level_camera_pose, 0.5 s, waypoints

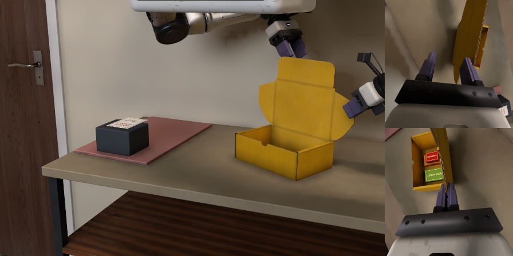R 411 277 1142, -50 64 58, 77 2 64, 2. L 303 159 1361, 36 82 -45, -78 0 -62, 54. Base. Camera 451, 0 27 96, 100 0 0
R603569535450564558577502564002 L576540590536582455422500438054 B500500500

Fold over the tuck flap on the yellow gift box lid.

R603569535450564558577502564000 L578540587536582455422500437054
